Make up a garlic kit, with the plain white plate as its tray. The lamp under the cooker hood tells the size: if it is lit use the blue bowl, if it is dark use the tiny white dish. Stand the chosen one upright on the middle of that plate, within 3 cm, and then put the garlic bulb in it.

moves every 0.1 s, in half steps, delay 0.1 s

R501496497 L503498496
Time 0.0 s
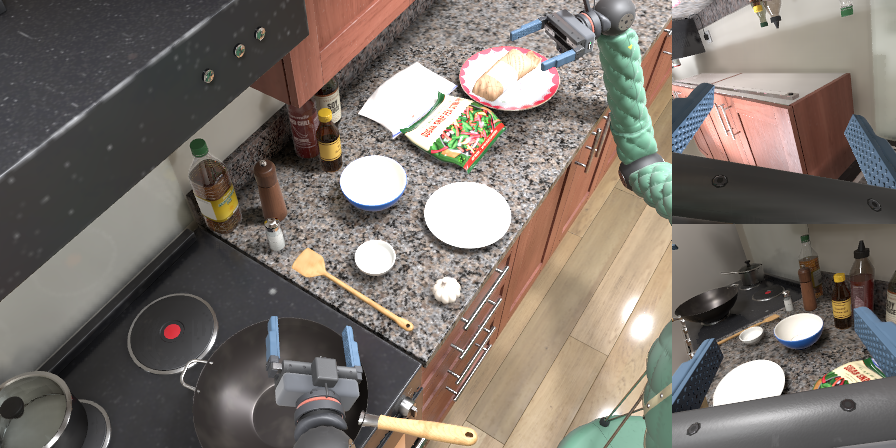C552 R585730540408508463463501593110e680842547 L470721375489511599410456495110e521817264

R493490486500504496500 L505484493505498502500
R478478469501508488500 L510462488513496507500
R462470452503514483500 L515440481520494513500
R449466438502518477500 L519422475525494514500
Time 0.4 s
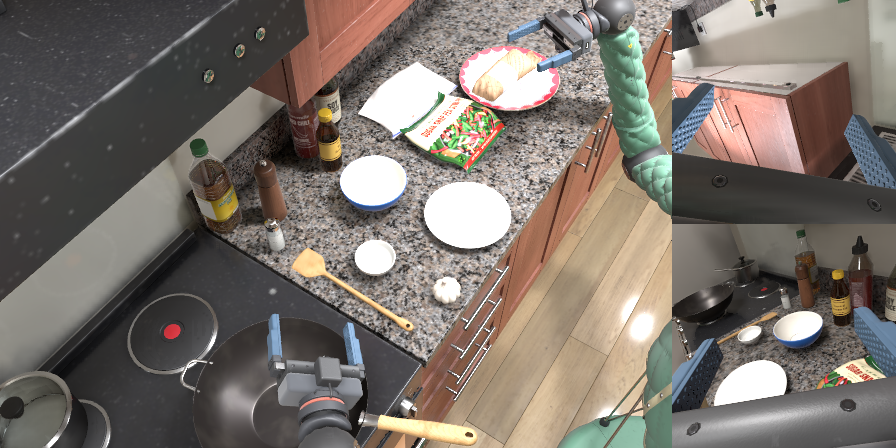C552 R580727535406515468468503595110e684832552 L472714374486503599413453489110e521818265

R446470431503518474500 L519418475527494513500
R449478434503516479500 L520424477525492514500
R453488441502516481500 L519432479522492513500e491508531
R460494451501514484500 L515440481519494511500e490506530
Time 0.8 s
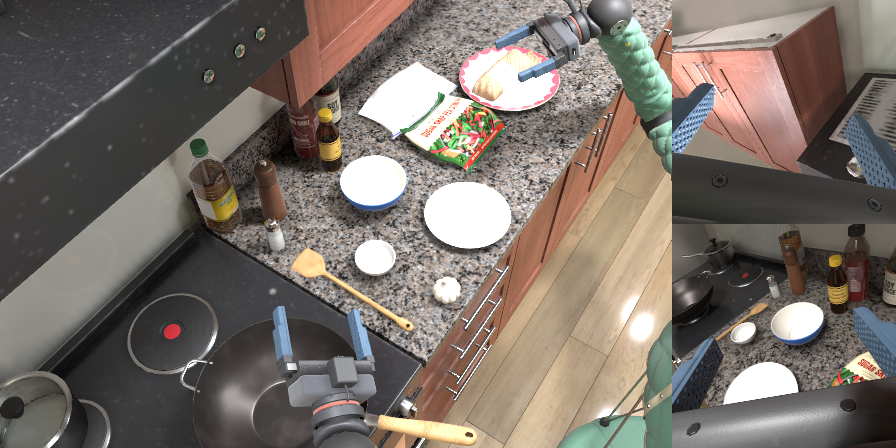C552 R568723522407531480481506598110e692802563 L476699369482484597419447476110e520818268

R472498462501510488500 L511456486515496508500
R479500468502506490500e520414513 L509466487513498507500
R480500470502506490500 L510468488512498505500
R478500469500506491500 L510466488512498505500
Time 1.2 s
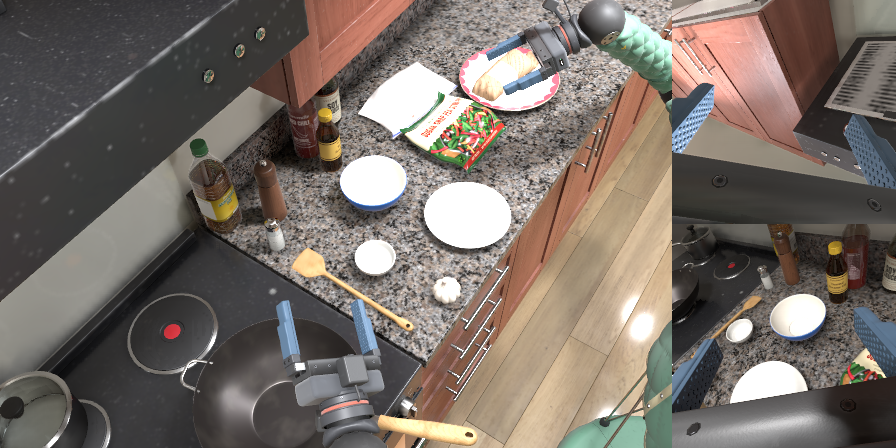C552 R562723515409540487488506599110e698781566 L478690367480473594422445469110e518818272

R480502470501506493500 L511466486510498506500
R483504470501506493500e567332478 L511464486513496507500
R481508471500506491500e557332471 L509464487513496507500
R479508470500506491500e532348471 L509466487512496505500
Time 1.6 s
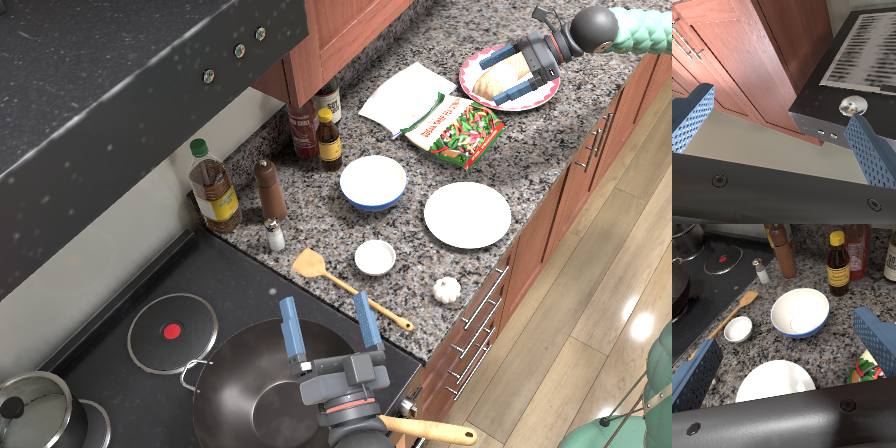C552 R558725509411545491494507600110e711750563 L480683365480465591426444462110e517818275

R478510469501506493500e508370471 L507466487512498505500
R479510470501506493500e497384472 L508466489510498506500
R475516463502506490500e482370464 L511458486513496509500
R466526450503508487500e466346454 L517444480519494511500
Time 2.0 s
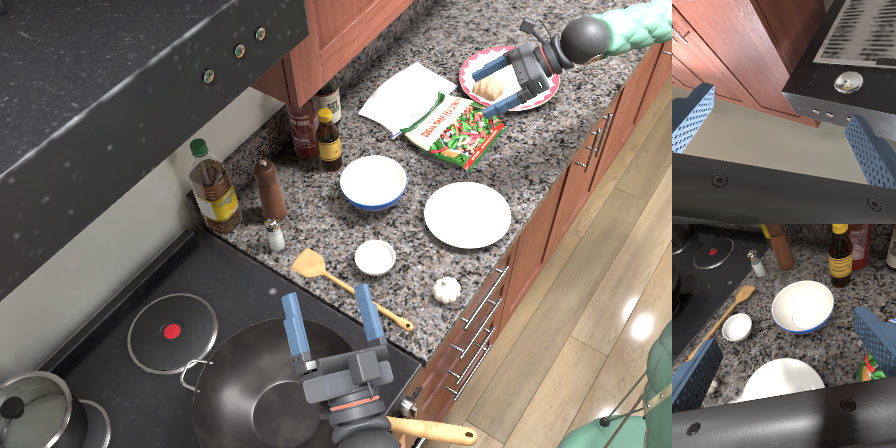C552 R552728502414551496499506600110e711724557 L481676363480456588430444456110e515817278

R457532441502512486500e442338446 L519438475521494512500
R450540436501512484500e419338440 L517442476519494511500
R447546430500512482500e397346433 L513454482515496508500
R446548428500514482500e382364429 L509474491509498504500
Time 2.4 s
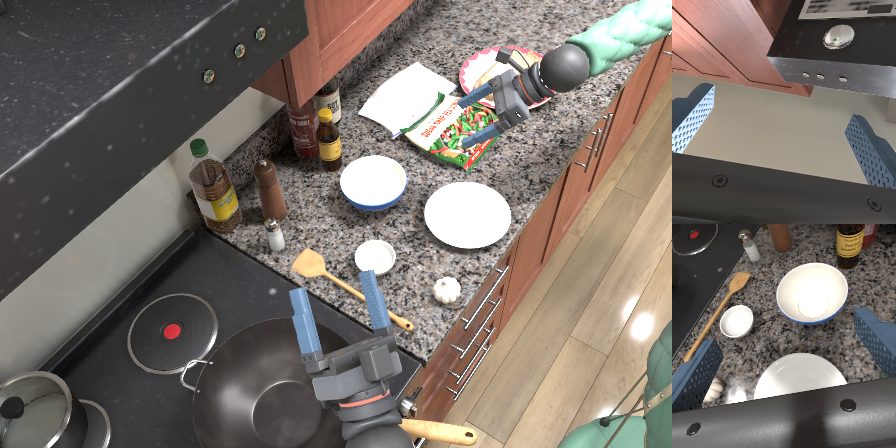C552 R541737489421561504509505600110e697690544 L484664359480444580436446446110e513815284

R446548428503514483500
R446548428503512483500
R450544431501512484500e362428439
R459536444500510487500e378472471
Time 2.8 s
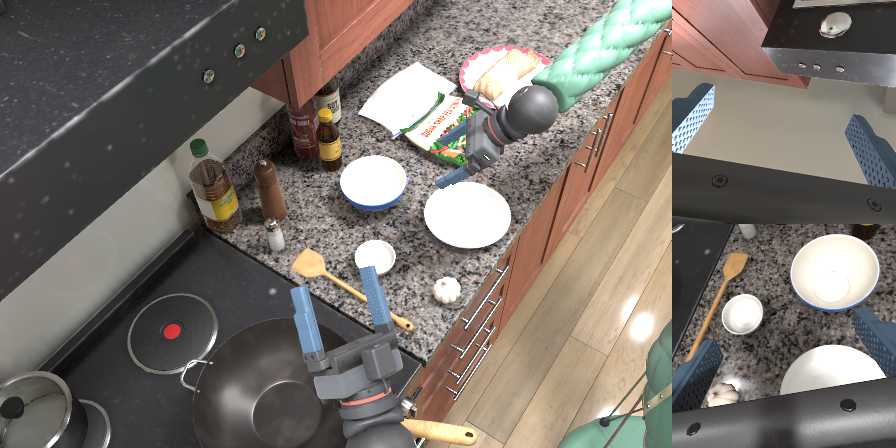C552 R529748474431571513519501598110e671668528 L484663358480442579436446445110e512814284

R471526461501508488500e402502495
R488514481e440512505
hold
hold
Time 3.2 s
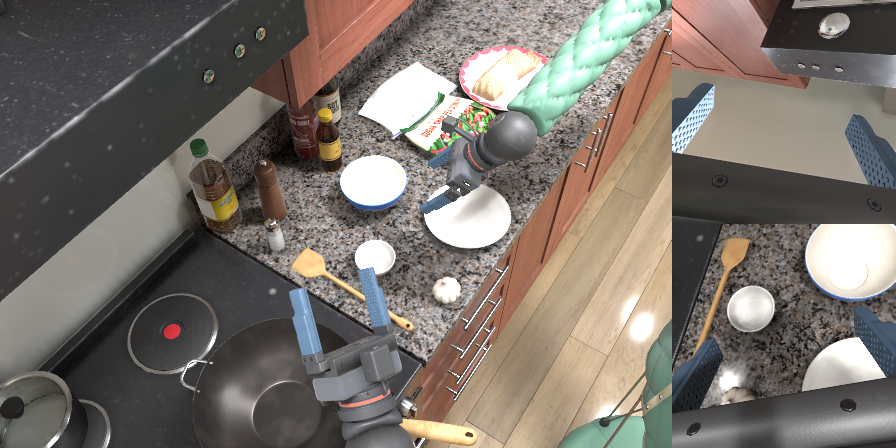C552 R525753468435574516523500597110e660669527 L484664358480442579436446445110e512814284

hold
hold
R500498500
R501496502
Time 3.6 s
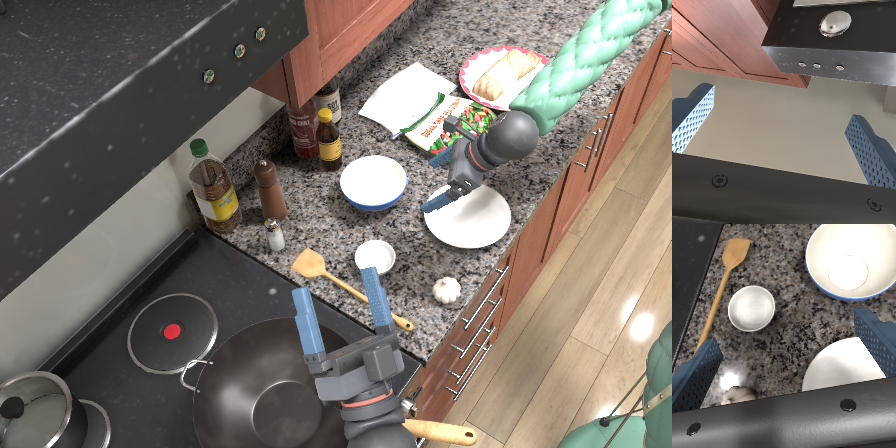C552 R525752468435574515523500597110e660669527 L485663358480442579436446445110e512814284

L503496501
hold
hold
hold
R489516492498498492500e454518512 L503496501
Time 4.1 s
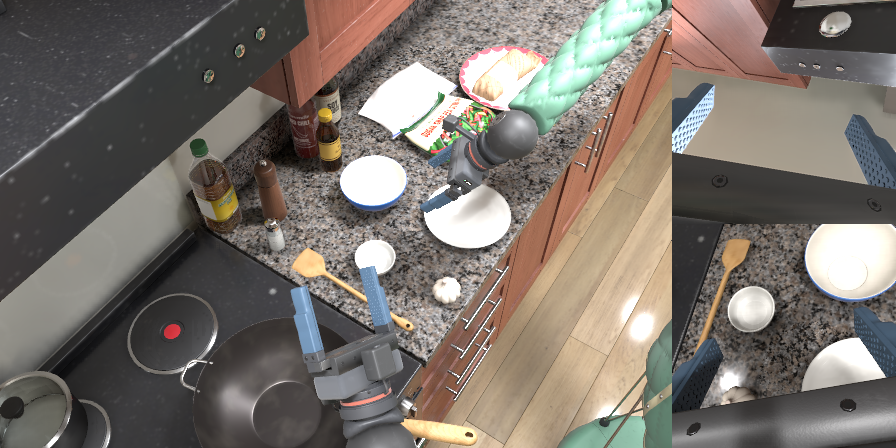C552 R525752468435574515523500597110e660669527 L484663358480442579436446445110e512814284

R476538483496496484500e420532520
R462560478495494476500e399528508
R457572472494492470500e387520489
R453576468494490470500e380520479
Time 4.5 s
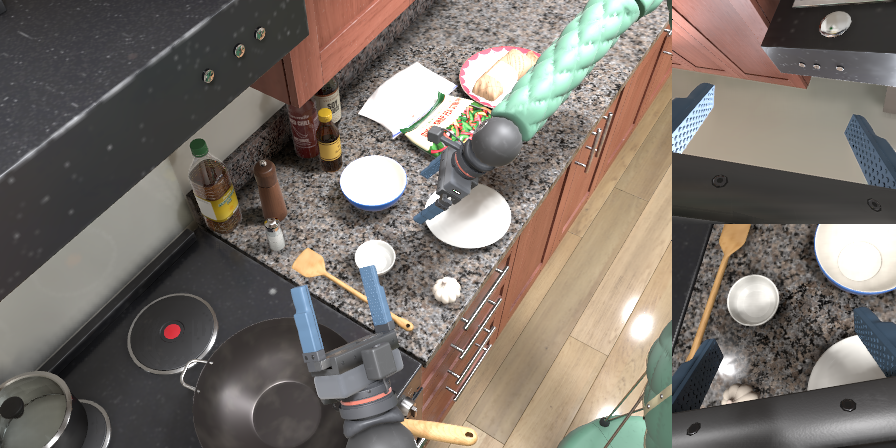C552 R519762465446583511519499598110e642673528 L484663359480442579436446445110e512814285

R450574467495490471500e380526479
R447570470496494478500e382532478
R445564476497496486500e391550492
R451550482498498492500e410560507
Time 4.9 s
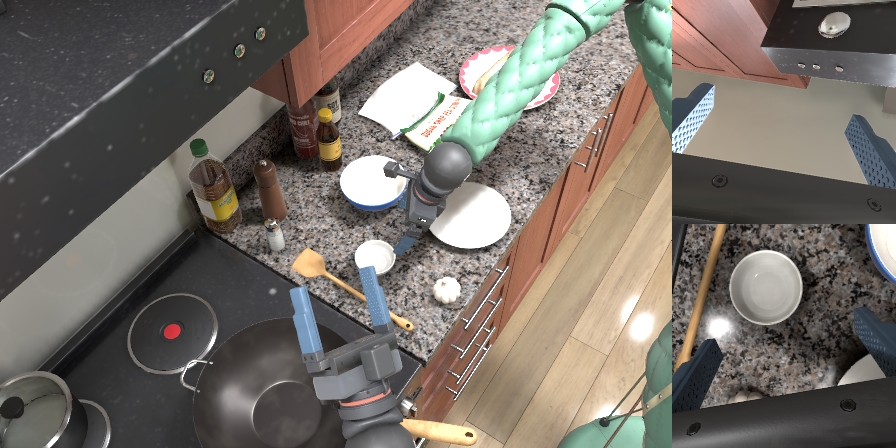C552 R507778458462593506514499599110e620679524 L484663358480442579436446445110e512814284

R464534491e433558513
R483514497e462536510 L506496504
hold
hold
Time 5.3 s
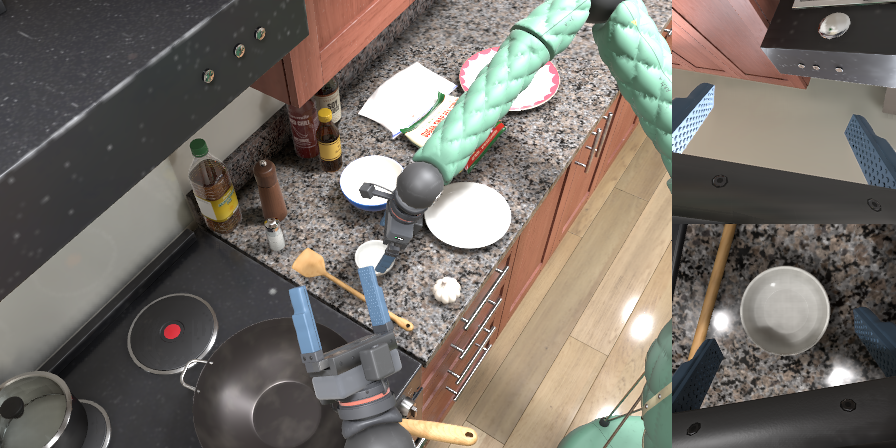C552 R500785456465594505513499599110e613686526 L484663358480442579436446445110e512814284

hold
hold
hold
hold
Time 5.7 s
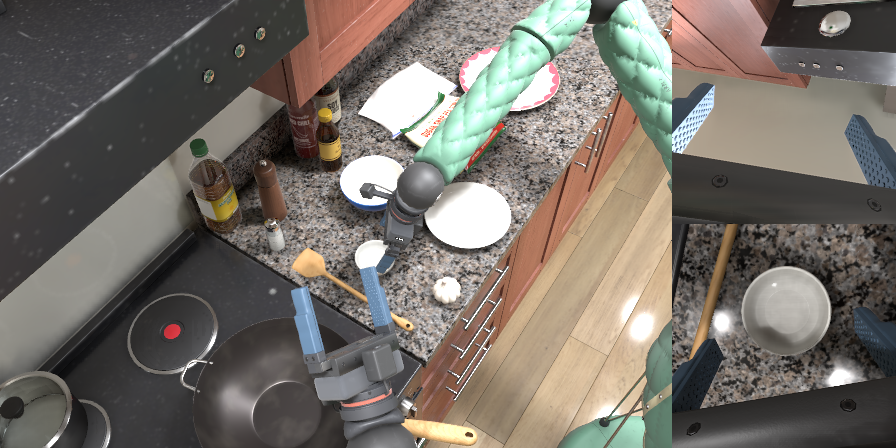C552 R500785456465593505513500599110e613686526 L484663358480442579436446445110e512814284

R505498502
L505496502
hold
hold
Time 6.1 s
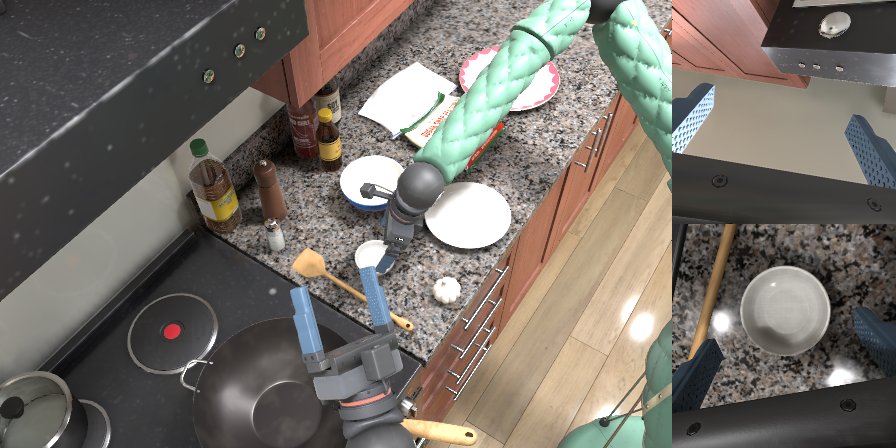C552 R501785456465593505513500599110e613686526 L484663358480442579436446445110e512814284

hold
R495518503e473536513
R487540504e460560522
R482550504e456556515
R484546504
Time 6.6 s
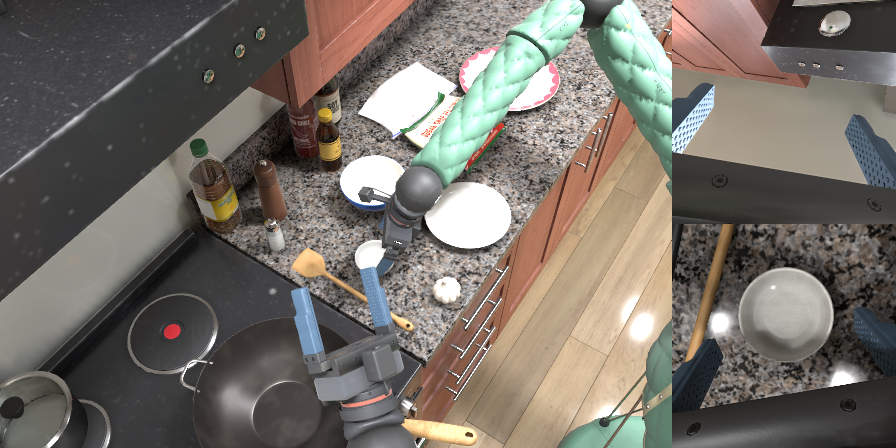C552 R498791456465593505513500599110e608694529 L484663358480442579436446445110e512814284

R487536502
R490530503
R495516503
R501504502
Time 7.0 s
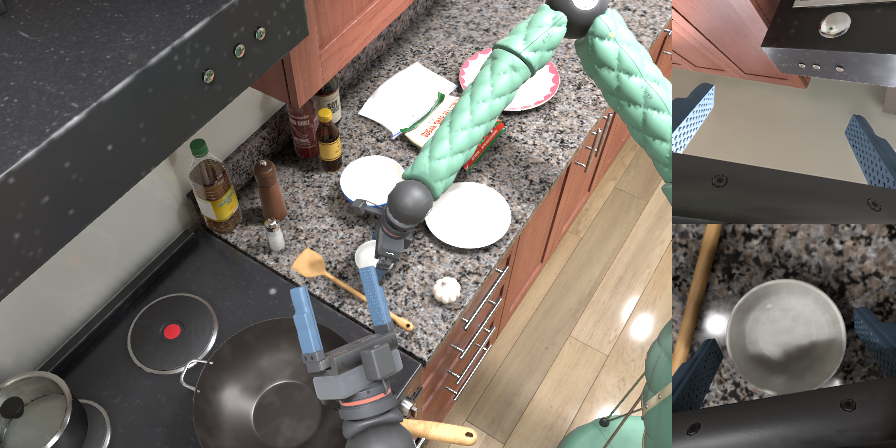C552 R495799457465593505513500599110e604696528 L484663358480442579436446445110e512814284

hold
R503498501
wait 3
R504496498
hold
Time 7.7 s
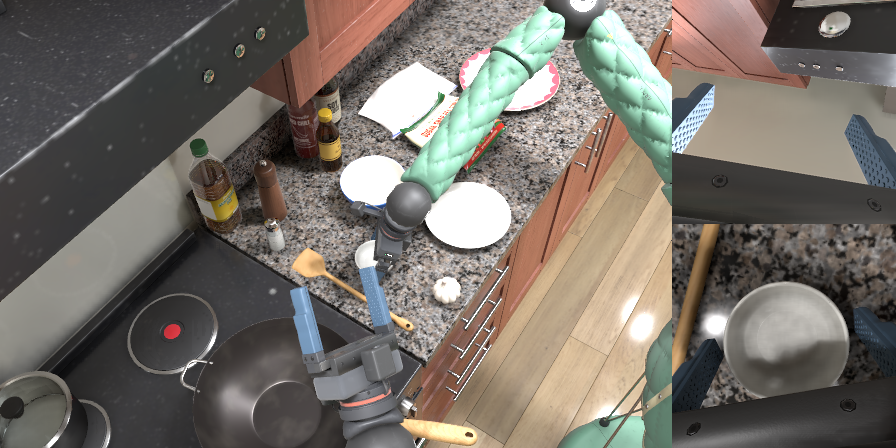C552 R495799457465593505513500599110e604696528 L484663358480442579436446445110e512814284

hold
hold
R501498502500498500467
hold
hold
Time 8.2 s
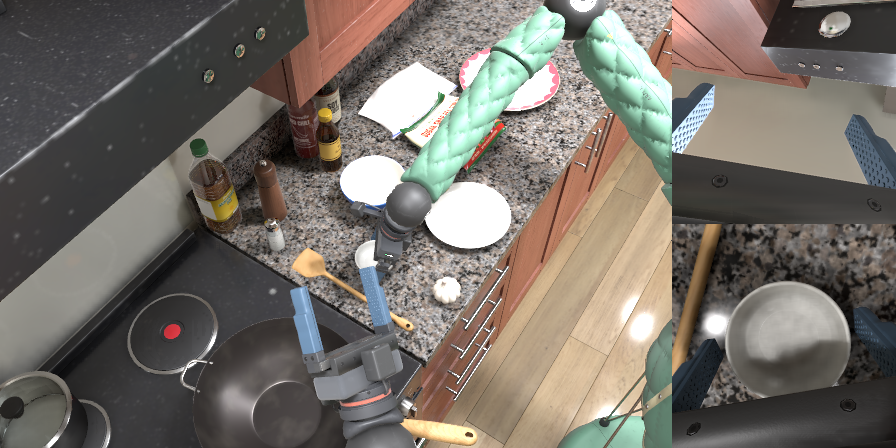C552 R495799456465593505512499599110e604696528 L484663358480442579436446445110e512814284

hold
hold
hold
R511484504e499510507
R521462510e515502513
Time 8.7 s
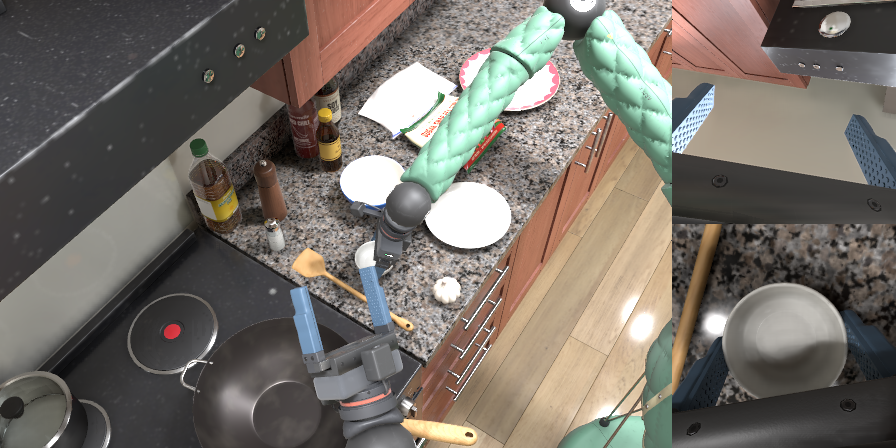C552 R495799456465593505512499599089e605696529 L484663358480442579436446445110e512814284

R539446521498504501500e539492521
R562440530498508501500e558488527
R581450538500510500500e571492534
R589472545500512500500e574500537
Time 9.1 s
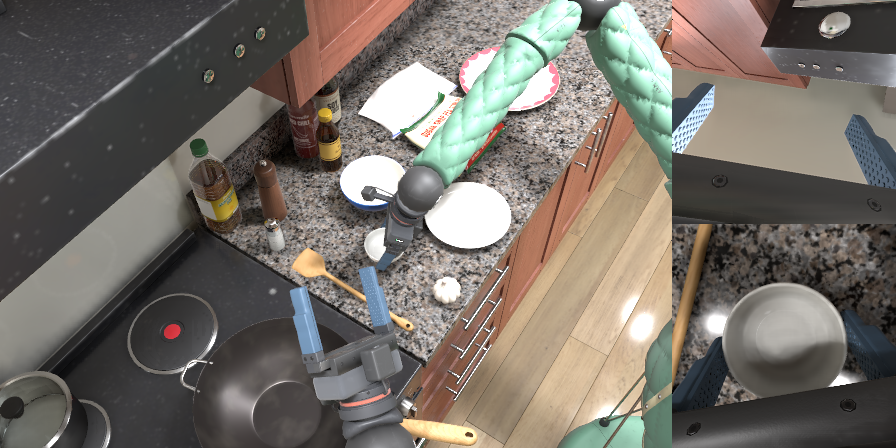C552 R505788461464593506516500599090e619693535 L484663358480442579436446445110e512814284

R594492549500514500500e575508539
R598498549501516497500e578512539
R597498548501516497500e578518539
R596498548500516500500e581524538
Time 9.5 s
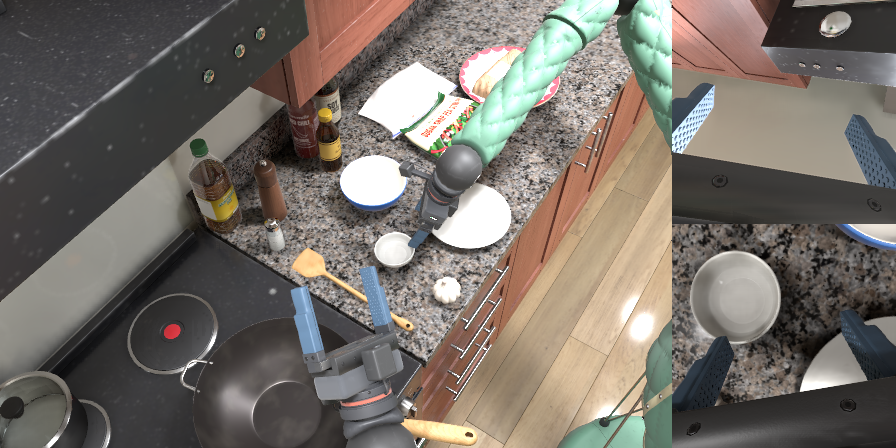C552 R525786471465593509526500596090e639695544 L484663358480442579436446445110e512814284

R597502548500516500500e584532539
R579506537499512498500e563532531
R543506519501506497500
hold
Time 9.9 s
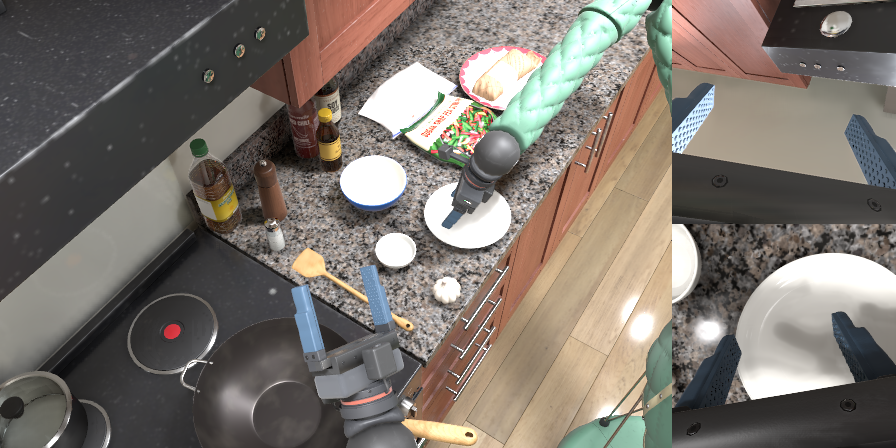C552 R542787481466593512535501594077e654700551 L485663359480442579437446445110e512814284

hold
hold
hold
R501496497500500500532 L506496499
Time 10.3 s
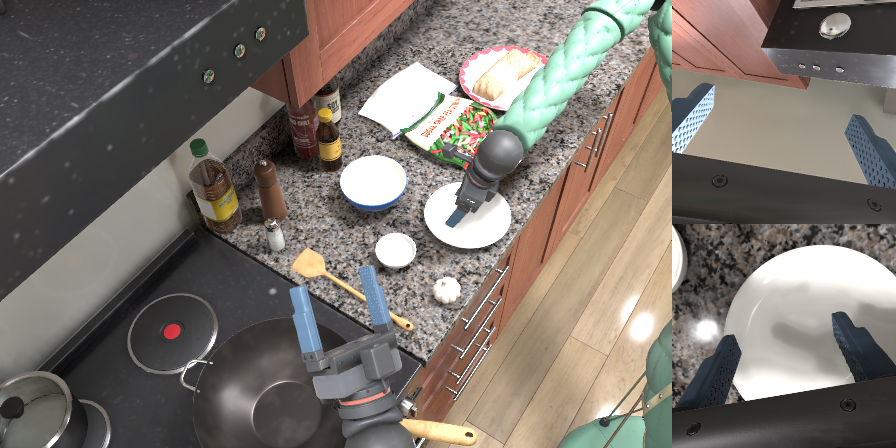C552 R542788481467593513536500593077e654700551 L484663359480442579436446445110e512814284

R487488487500496500500
R468480471500490500500
R450470458500484500500
R437466449501482502500
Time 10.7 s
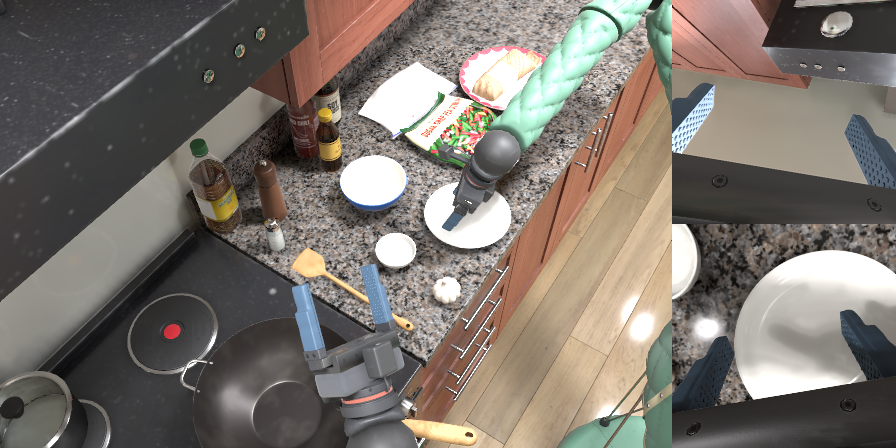C552 R538785477466594511531500595109e647696547 L485663359480442579436446445110e512814284

R430470445501482502500e417478463
R428480444500484500500e411486464
R429498452498488501500
R434514461499492503500
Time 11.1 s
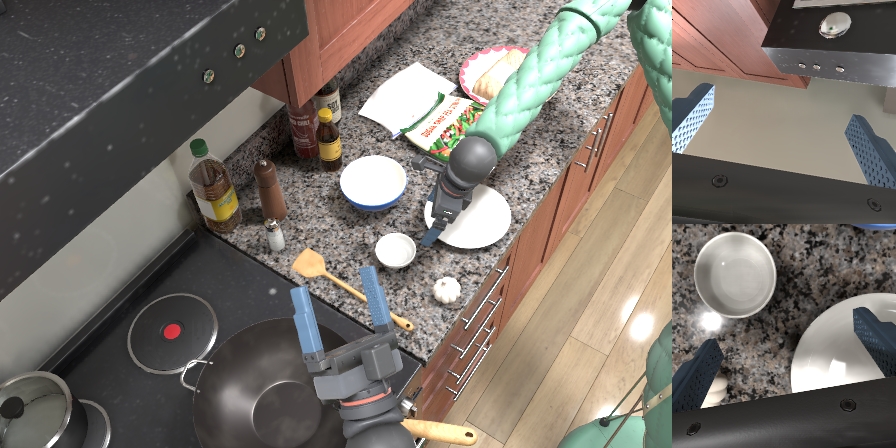C552 R522781465465594507519499598109e631691539 L484663359480442579436446445110e512814284

R449520474
R465518484500498500500
R485510492
hold
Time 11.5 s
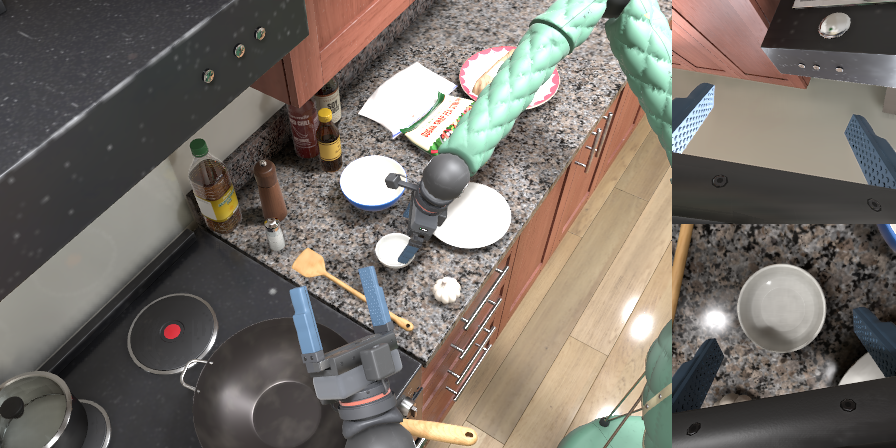C552 R512785460465594506516499599109e621690534 L484663358480442579436446445110e512814284

hold
hold
R495520503
R488540504e465526502
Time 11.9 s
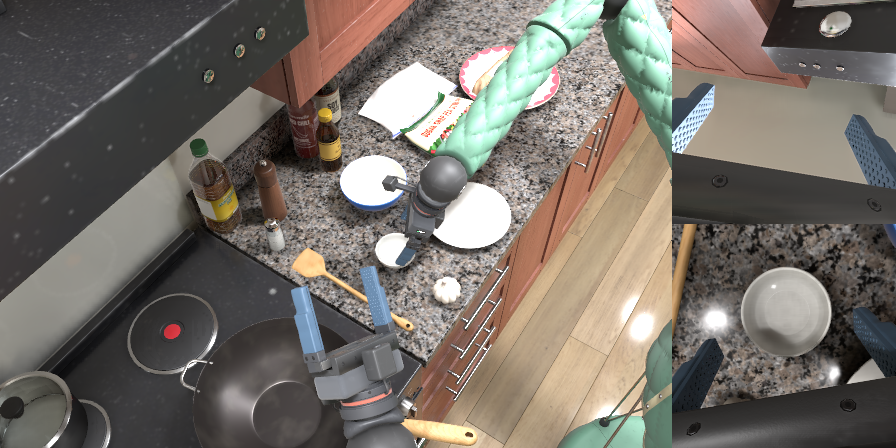C552 R511785460465593506516500599109e620691534 L485663358480442579436446445110e512814284

R487546504
R487542504
R488536504 L504496500
R490530503
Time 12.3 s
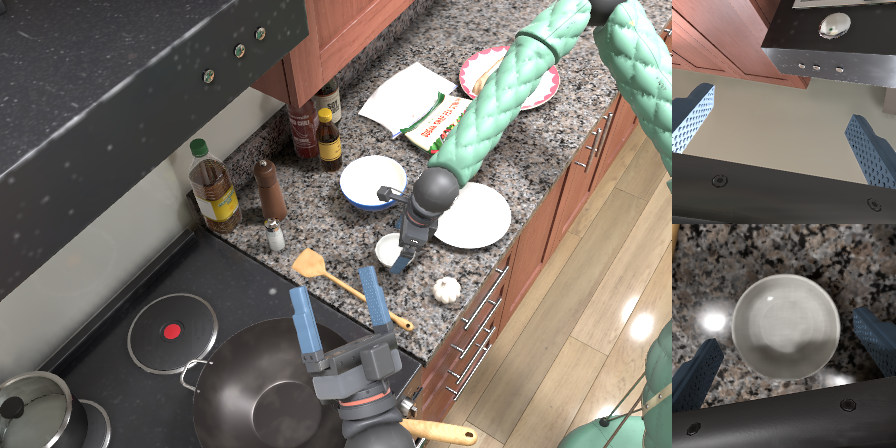C552 R508796460465594506516500599109e615695534 L484663359480442579436446445110e512814284

R496516502
R500504500
hold
hold
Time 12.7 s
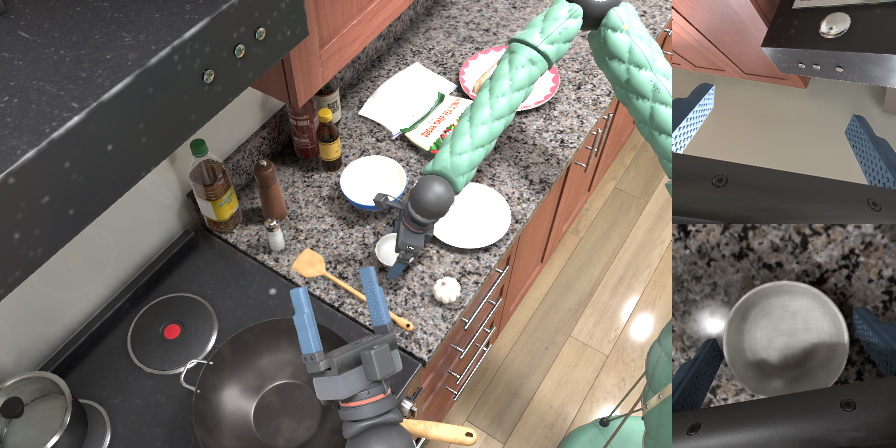C552 R507799461465593506516500599109e613695534 L484663358480442579436446445110e512814284

R501496502501500502468
R501498502
R503498501
hold
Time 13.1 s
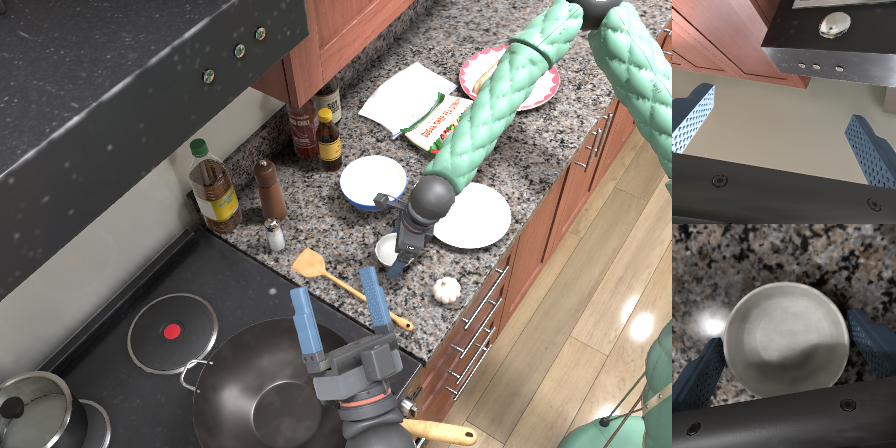C552 R507799461464593506516499599089e613695533 L484663358480442579436446445110e512814284

hold
hold
R504492500
R512474505
R524452513e525500514
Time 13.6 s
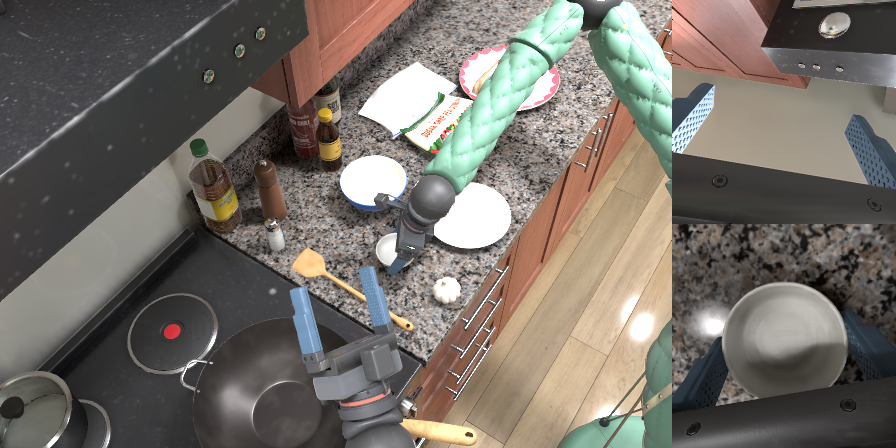C552 R507799461464593506516499599089e613695533 L484664358480442579436446445110e512814284

R548440525498504501500
R572442538498510501500
R586462547500514500500 L506496504
R593484552501516497500e580514539
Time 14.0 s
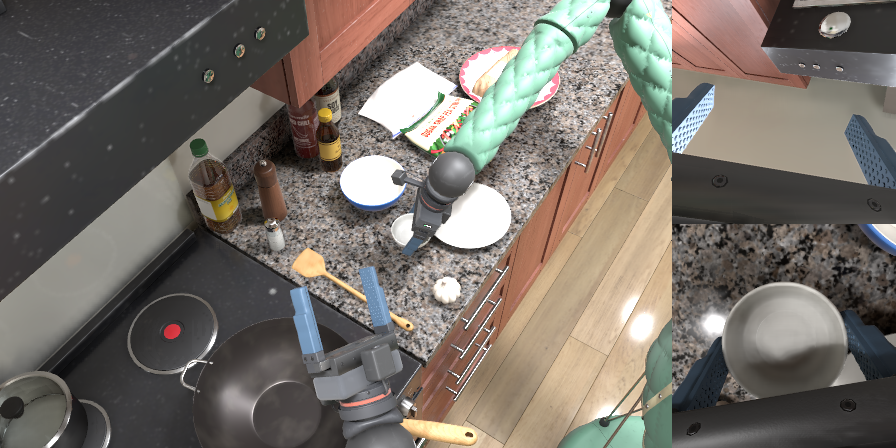C552 R521787468464593508522500598089e632693541 L485663358480442579436446445110e512814284

R595496551499518498500e579526541
R595502551499518498500e582530539
R594506549502516499500e581534538
R583514546502514499500 L504496498
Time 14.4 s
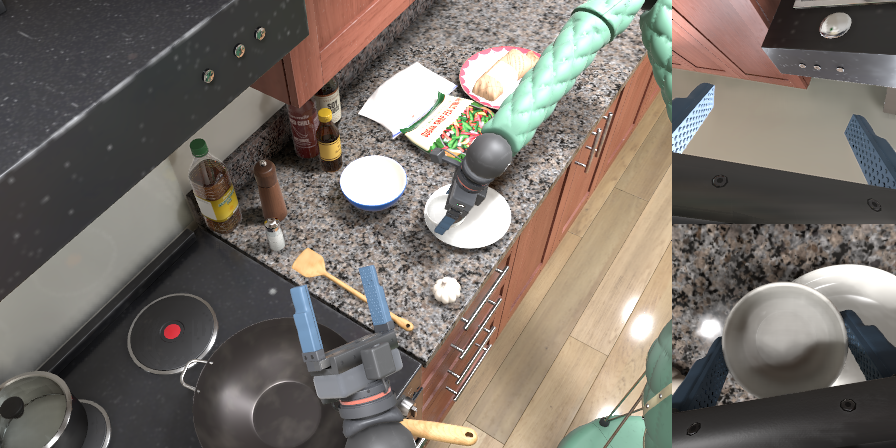C552 R540787479466593512534500594089e652699550 L484663359480442579436446445110e512814284

R562524534500510500500
R538532519
R516522505
hold
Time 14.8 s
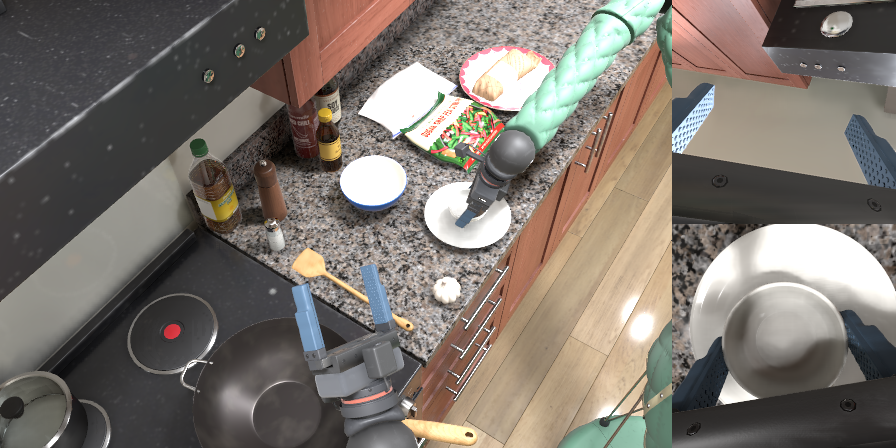C552 R549793485466593513538500593089e660705555 L484663359480442579436446445110e512814284

hold
hold
R504496498
hold
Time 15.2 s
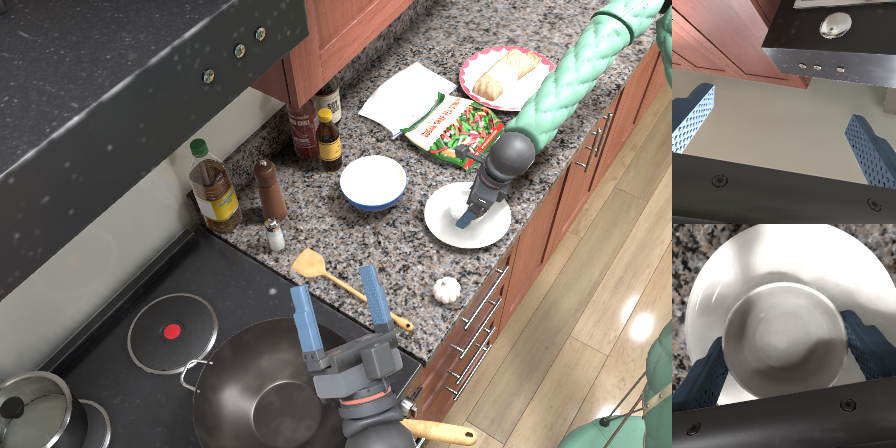C552 R549793484466593514538500593089e661705555 L484663359480442579436446445110e512814284

hold
R501498497
hold
hold
hold
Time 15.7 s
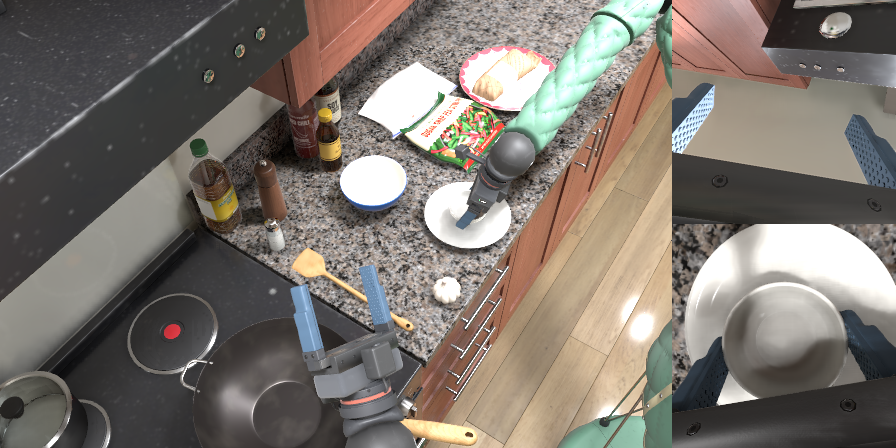C552 R549793484466593513538500593089e660705555 L484663359480442579436446445110e512814284

R504506498
R502516499
R502518499
R501514497
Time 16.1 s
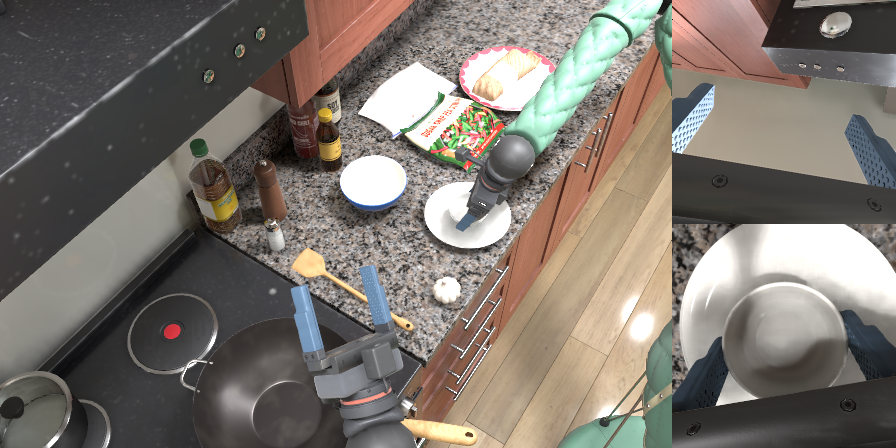C552 R549796484466593514538500593089e659706555 L484663359480442579436446445110e512814284

R503506496
hold
R502496499
hold
hold
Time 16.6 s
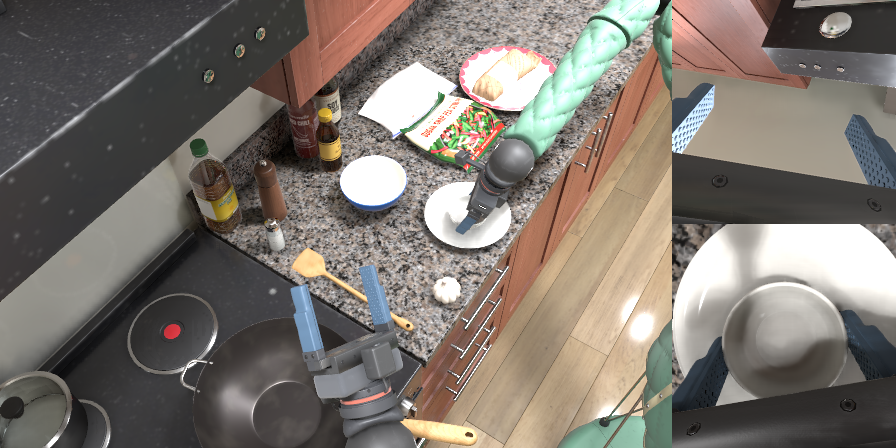C552 R549798484466593513538500593089e659706555 L484663359480442579436446445110e512814284

hold
R502498499500500500520
hold
hold
R501496497
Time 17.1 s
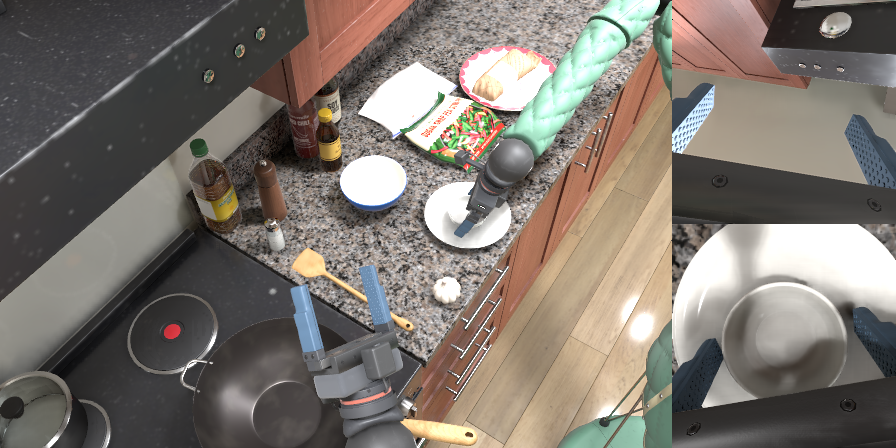C552 R549798484467593513538500593109e659706555 L484663359480442579436446445110e512814284

R506484495
R514464493
R517444480500498500500e507484492
R511432459500492500500e495472485
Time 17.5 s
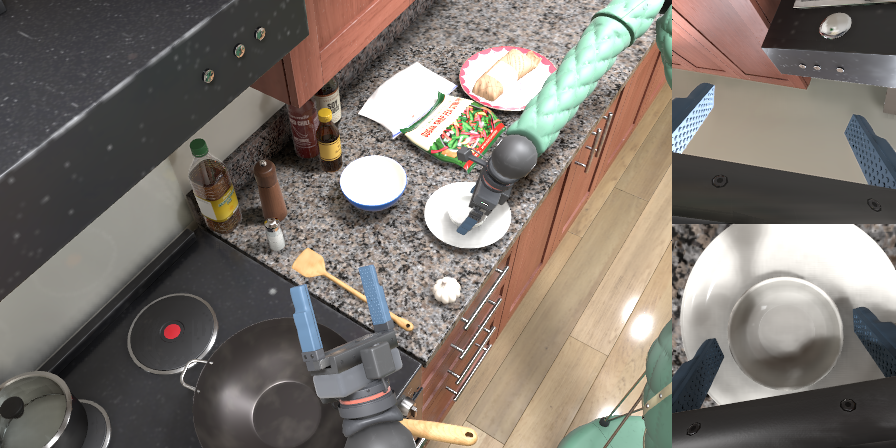C552 R551791482466593513537500593109e662704554 L484663359480442579436446445110e512814284

R499440436502482499500e467458474
R483456417502476499500e443450466
R473468406500472500500e427450461
R472472404500470500500e424456460
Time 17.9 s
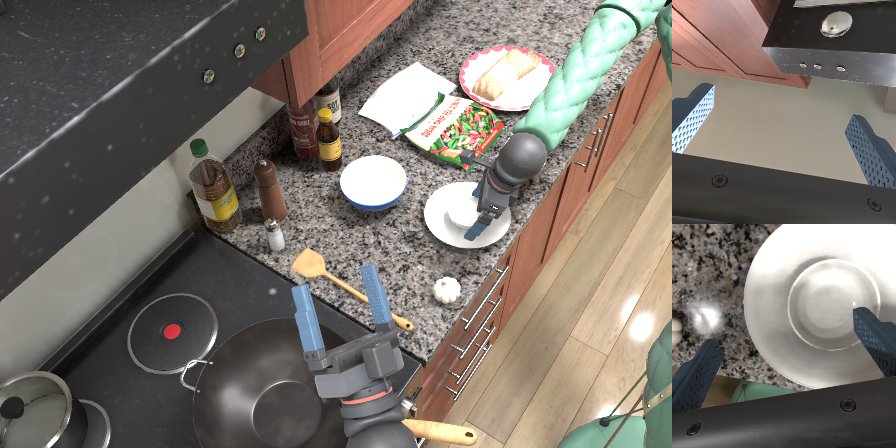C552 R548781466465593508522499598109e653694547 L484663359480442579436446445110e512814284

R472476404500472500500e419460458
R470486403498476501500
R465500408498480501500
R463516416498486501500e394498461
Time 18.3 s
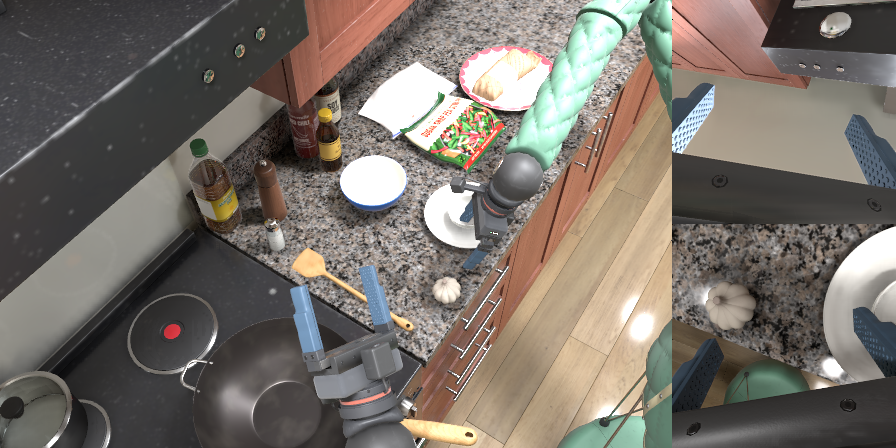C552 R542779446464593502504499600109e637685536 L484663359480442579436446445110e512814284

R466524432498492501500e399526481
R473526451e417526481
R484516472e447512484
Re476508492
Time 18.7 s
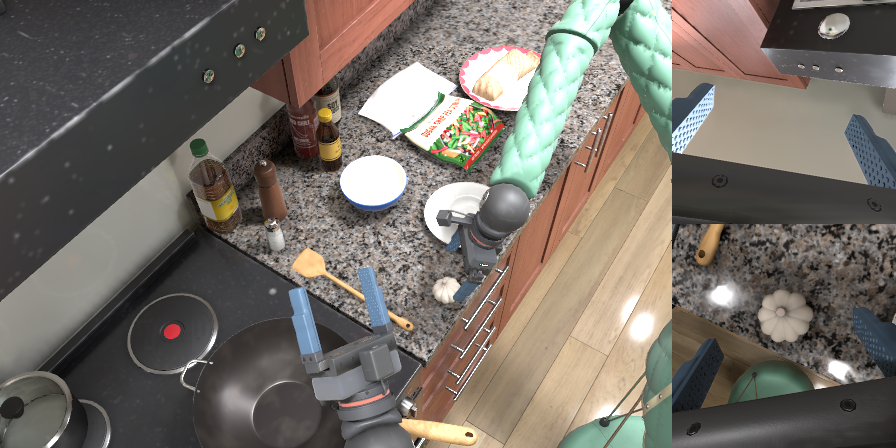C552 R536784435464593500500500600109e623687533 L484664358480442579436446445110e512814284

hold
R504498503500500500500
R501498502
R496510502500500500471
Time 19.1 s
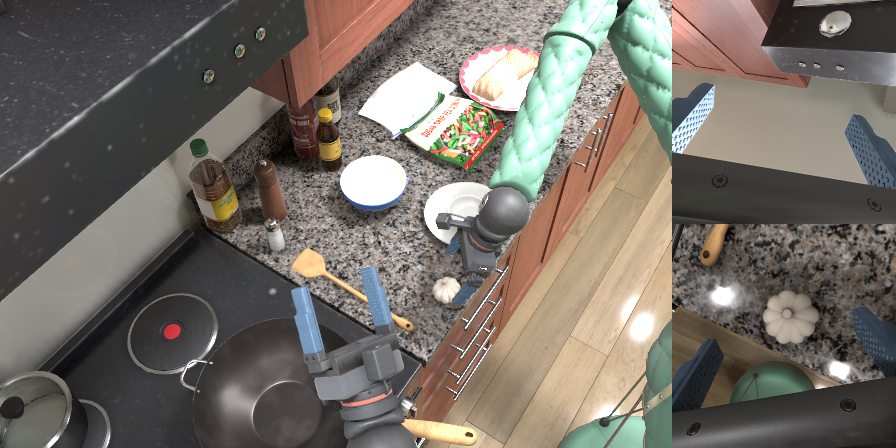C552 R535784434464593500500500600109e621687531 L484663358480442579436446445110e512814284

R490528503
R486542503
R486546503e458526496
R487542502e459526498
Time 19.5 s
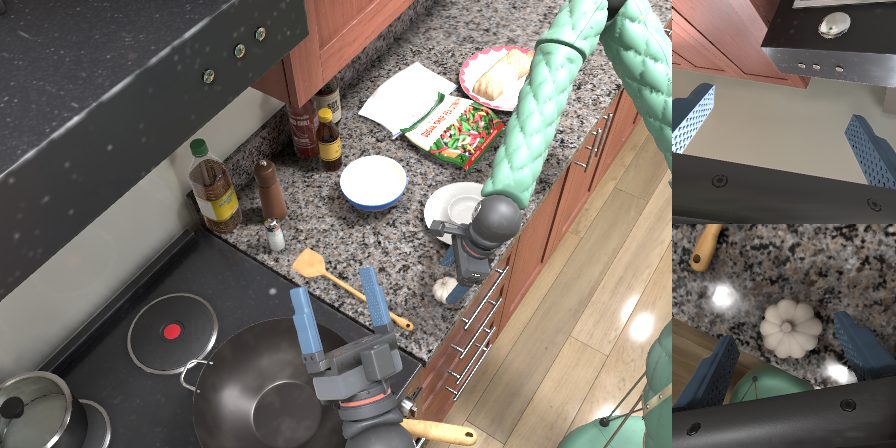C552 R532791434464593500500500600080e617688531 L484663358480442579436446445110e512814284

R489534501e465524497
R492522502
R498510501
hold
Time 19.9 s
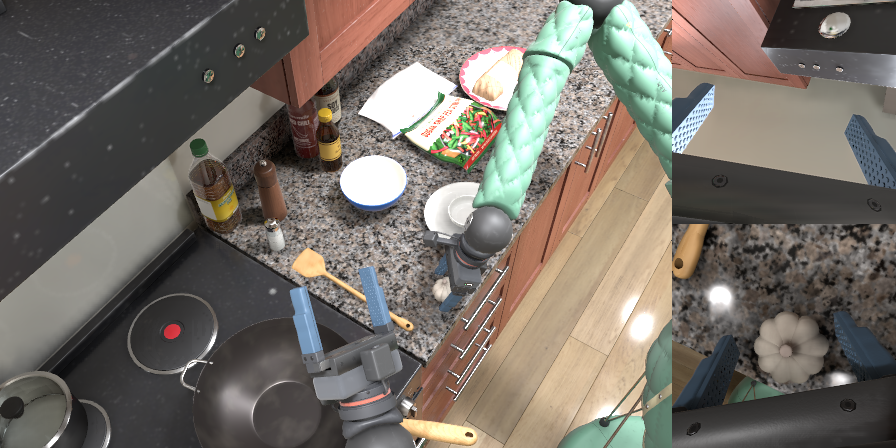C552 R530798434464593500500500600080e612692530 L484663358480442579436446445110e512814284

hold
R503498501500502500500
hold
hold
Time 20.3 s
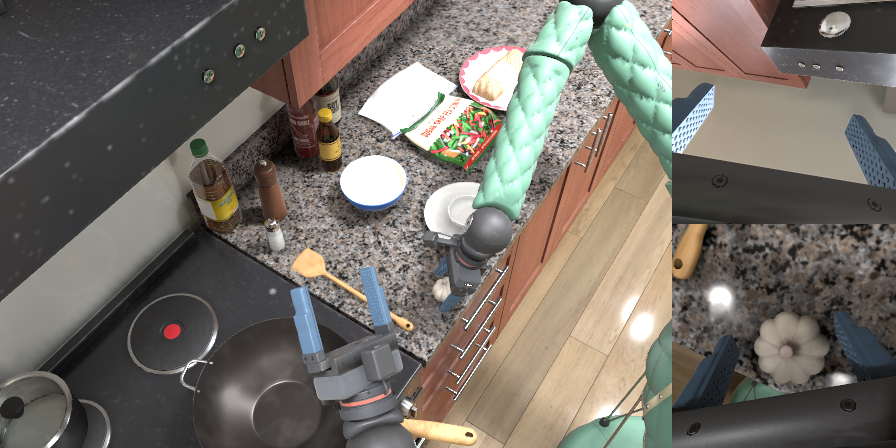C552 R530798434464593501501500600080e611692530 L484663358480442579436446445110e512814284

R503496501500500500474
hold
hold
hold
